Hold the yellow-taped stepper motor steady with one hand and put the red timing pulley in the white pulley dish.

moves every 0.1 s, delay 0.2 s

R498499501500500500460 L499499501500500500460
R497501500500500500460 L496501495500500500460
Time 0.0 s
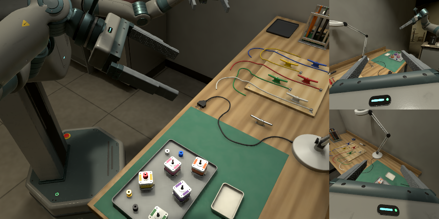C545 R507586362587550499496504400128e396582302 L547610506508507401401490491128e467646572

R496505499500499501460 L492504486501500500460
R494509498499498502460 L487509474501500499473
R492512498499498503460 L482512463502500499500
R491514498499497504478 L478516454502500499500
R490516497499497505500 L475518447503500499500
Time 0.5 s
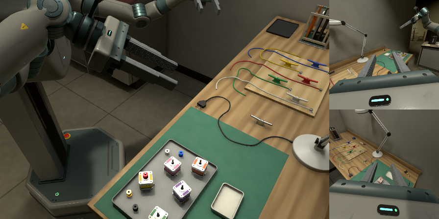C545 R506588362586551500497504400040e394581302 L545612500508508401401490491061e466649572

R489519497499497506500 L474520444503500499500
R488521496499496506500 L473521441503501499500
R487524496498496506500 L473520442503501499500e495523477
R486525495498496507500 L473521442503501499500
R486527495498495507500 L473520441503500499500
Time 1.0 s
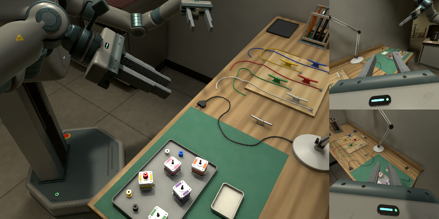C545 R502596360582557503502503400028e386580303 L535620477508513401401492491061e463659566

R485528495499495508500 L473520442503500499500
R485528495499495508500 L473520441503500499500
R485528495498495508500 L473520442503500499500
R485528495498495508500e489501502 L473520441503500499500
R485528495498495508500 L473520442503501499500e498514467
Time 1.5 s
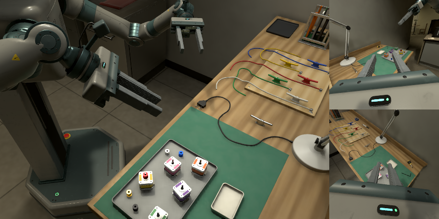C545 R496608357575566507509501400028e378578305 L524629452508517402401494491061e461667556

R485528494498495508500 L473520442503501499500e498513465
R485527494498495508500 L473520442503500499500e498512464
R484528494498495508500 L472520441504500499500e498511464
R484527495499495508500 L473520442504500499500e498510462
R485527494498496507500 L473520442503500499500
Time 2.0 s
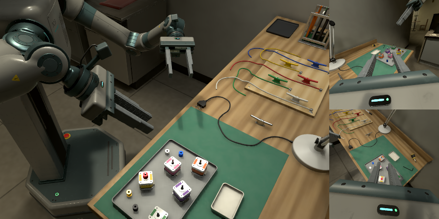C545 R491620355566574510516499401028e373578306 L514639427508522403401495491061e460673543

R485527494498496507500 L473520442503500499500
R485527495498495507500 L473520441503500499500
R485526495498495508500 L473519441504500499500
R486525495499496507500 L473520442504500499500
R487523495499496507500 L473520442503500499500
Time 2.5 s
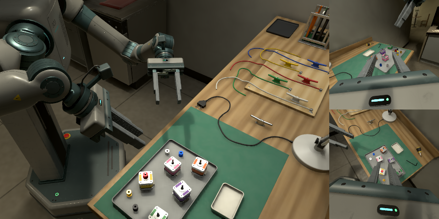C545 R485632352557581513523499403028e369578307 L503647402508526404400497491061e459677527

R488520496499497506500 L473520442503500499500
R489518497498497505500 L473520442503500499500
R490515497499497504500 L475518446503500499500e492497459
R491514498499497504500 L477517451503500499500e501489470
R493511498499498503500 L481513460e510483481
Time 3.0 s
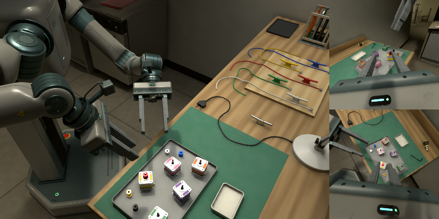C545 R480642350549586514528500404028e369577308 L492656377508531405400498491061e455678508

R494509499499498503500 L485510469502500499500e514481489
R496506500 L490507481e512485493
R497502500 L494503490e507491496
hold
hold
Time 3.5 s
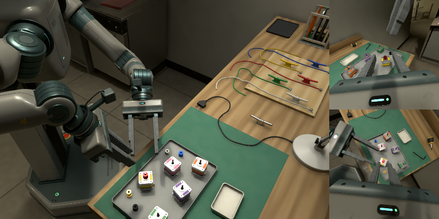C545 R478646349545588515531500405028e369576307 L486662362508534406400500491061e458673500

hold
hold
hold
L499498502
R498498502 L498498502
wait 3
R499499501 L499500500
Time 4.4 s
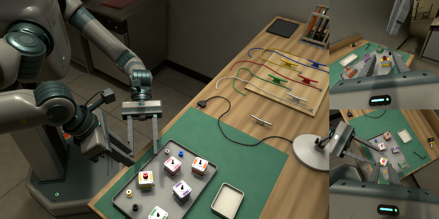C545 R478646349545588515531500405028e369576308 L485662361508534406400500491061e458672500

R501503502 L500505497
R503508502 L500512493e502496497
R505513503 L501520489e505493497
R507517503 L502525486e504493496
R508520504 L502528485e504493494
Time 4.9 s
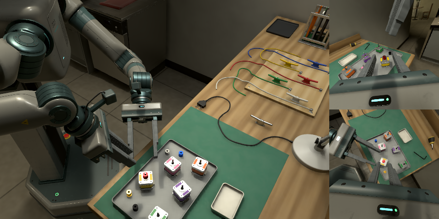C545 R478648349545588515531500405028e370577307 L485664360508534406400500491061e458672499

R510524505 L501527484e506490493
R510527505 L501525486501499499500e509487494
R511529505 L501521488e510486494
R510529504 L501515491e507489494
R509527504500500501500 L500511494500500500496
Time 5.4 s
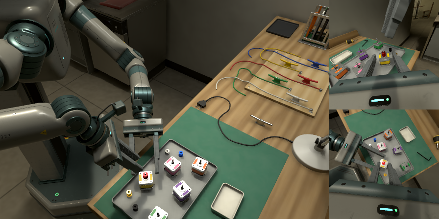C545 R483658351545588515531500405028e377579305 L487676353509534406400500491061e461669498

R508524503
R507522503 L498502499500500500460
R505519503 L499499500500500500460
R503515503 L499499501500500500490
R502511502 L499499501500500500490
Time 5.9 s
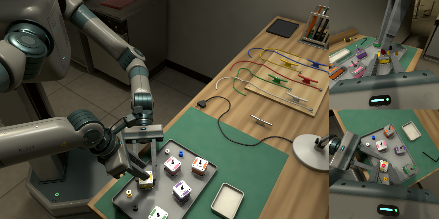C545 R487669352544589515531501405028e385583303 L487680351509534407400500490042e462666496

R501508502 L499499501500500500490
hold
hold
hold
R499499500
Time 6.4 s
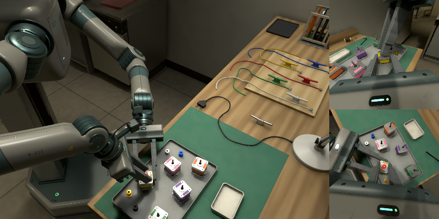C545 R488674352544589515531501405028e389585302 L487680351509534407400500491042e462666496

hold
hold
R499499501500500500472
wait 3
R499498501
R499496501
R499493501
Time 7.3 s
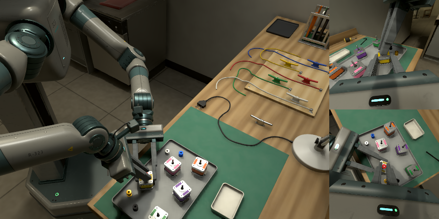C545 R488674352544589515531501405015e389585302 L487680351509534407400500491042e462666496

R499491501
R499489501
R499487501e496501500
R499485501
R499485501
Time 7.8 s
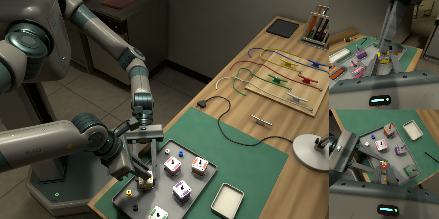C545 R488671352544589515531501405015e388585302 L487680351509534407400500491042e462666496

R499486501499500499500
R499487501
R500490501
R500493501
hold
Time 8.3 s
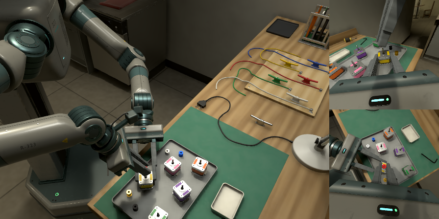C545 R488666352545588514531500405015e386584302 L487680351509534407400500491042e462666496

hold
hold
R509495498500503500500
R520492495500505500500
R535491492500509500500
R546492490500511500500
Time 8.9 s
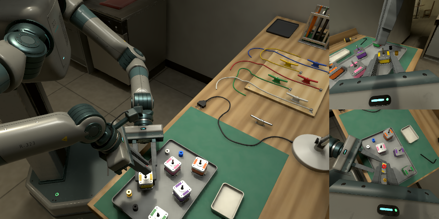C545 R488664352545588514530500405015e386584302 L487680351509534407400500491042e462666496

R554494488500514500500
R559496487500515500500
R561499486500516499500
R562502486499516499500
R562506486499516499500
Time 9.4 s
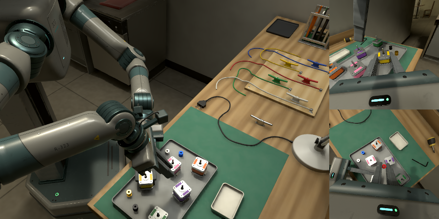C545 R507662347546589507515501401015e403593301 L487680351509534407400500491042e462666496

R561510486499515499500
R559515486499515499500
R555520487499514499500e550529516
R546525489499512499500
R536527492499510499500
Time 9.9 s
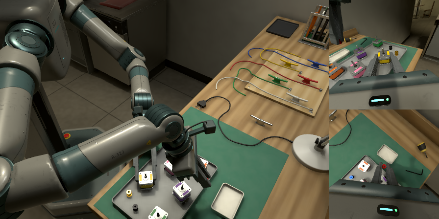C545 R534665341546589498493501400015e427607304 L487680351509534407400500491042e462666496

R523525495
R513521497499504499500
R506513498
hold
hold
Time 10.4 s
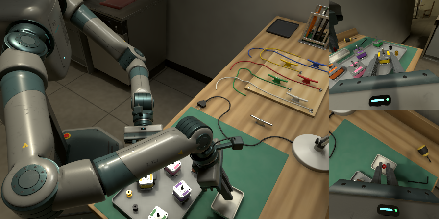C545 R548676338545589491480500402015e440615309 L487680351509534407400500491042e462667496

hold
R499499501
hold
R499502501
R499507501
R499511501
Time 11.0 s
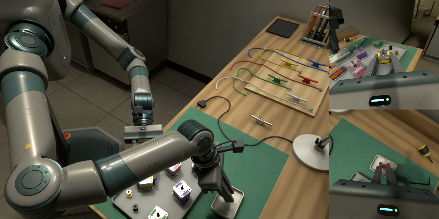C545 R549678338546588490479500402015e440616310 L487680351509534407400500491042e462667496

R499513501
R499511501
R499509501
R499506501
hold
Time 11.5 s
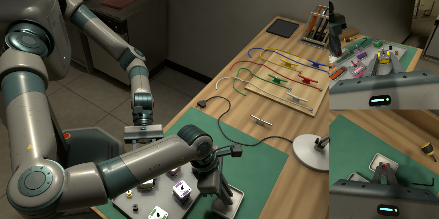C545 R549683338546588490479500402015e441617310 L487680351509534407400500491042e462667496

hold
hold
R499499501500500500514 L499499500500500500518
R499499501500500500512
hold
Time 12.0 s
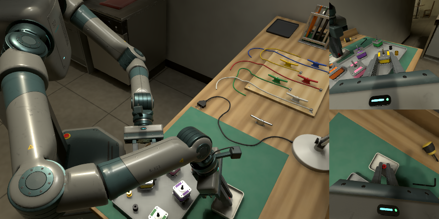C545 R549684338546588490479500402015e441618310 L487680351509534407400500491043e462667496

hold
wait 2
R498493501 L498495503
R497485501 L498488507
R494474501 L498479512
R492464502 L497470516
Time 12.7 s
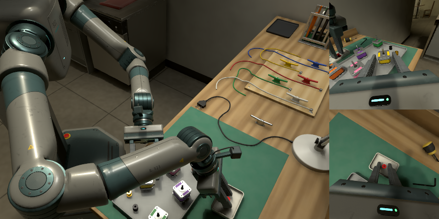C545 R549684338546588491479500402027e441618310 L487679351509535407400500491060e462666496

R489456503 L497463519
R488450503 L497457520
R487448504 L497455520
R486450504 L497455518
R487456504 L497461516
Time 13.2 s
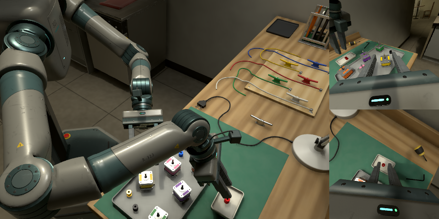C545 R546668339546588491479500402027e438613308 L486666358509534407400500490060e465665501

R488463502 L497467513
R492473502 L497476509
R495485501 L498486505
hold
hold
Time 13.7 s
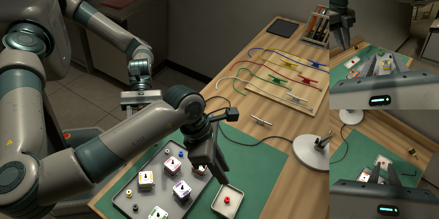C545 R541652339546588490479500402027e436609307 L486652363509535407400500490060e469659505

hold
hold
hold
hold
hold
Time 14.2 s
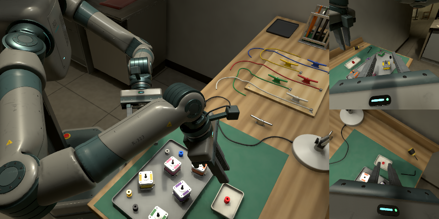C545 R541651339546588491479500402027e436609307 L486651363509535407400500491060e470659505

hold
hold
hold
hold
hold
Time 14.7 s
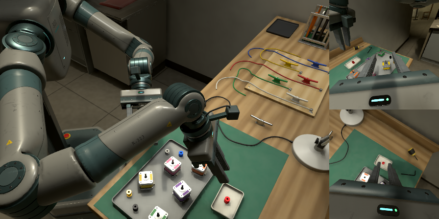C545 R541651339546588491479500402027e436609307 L486651363509534407400500491060e470659505

done
